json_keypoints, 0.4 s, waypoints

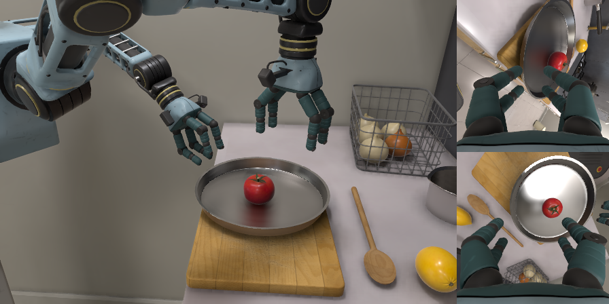R 339 -546 194, 0 0 -100, 0 100 0, 89, tips 19 -53 131, 19 53 131, -19 52 131, -19 -53 131. L 337 -336 84, 6 -72 -69, 1 -69 73, 31, tips 19 24 131, 19 -24 131, -19 -23 131, -19 24 131. Camera -203 -885 466, 66 60 -45, 67 -74 0
{"right": {"points": [339.1, -545.9, 314.3, 338.8, -600.0, 194.1, 338.8, -491.0, 194.4], "thumb": [18.7, -52.7, 131.0], "index": [18.6, 52.5, 130.9], "middle": [-18.6, 52.3, 131.2], "ring": [-18.6, -52.8, 131.0]}, "left": {"points": [330.6, -249.3, 166.7, 337.6, -353.8, 102.8, 336.9, -318.6, 65.7], "thumb": [18.7, 23.7, 131.1], "index": [18.6, -23.6, 130.6], "middle": [-18.6, -23.2, 130.5], "ring": [-18.6, 23.7, 131.1]}}

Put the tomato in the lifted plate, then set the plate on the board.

{"right": {"points": [338.9, -545.7, 314.4, 338.8, -600.1, 194.3, 338.8, -490.9, 194.5], "thumb": [18.6, -52.7, 130.7], "index": [18.6, 52.9, 130.8], "middle": [-18.6, 52.7, 131.2], "ring": [-18.6, -52.8, 130.8]}, "left": {"points": [329.6, -238.5, 216.0, 336.2, -342.7, 151.6, 335.5, -308.1, 115.2], "thumb": [18.3, 23.8, 131.2], "index": [18.6, -23.4, 130.7], "middle": [-18.6, -23.6, 130.6], "ring": [-18.6, 23.6, 131.2]}}
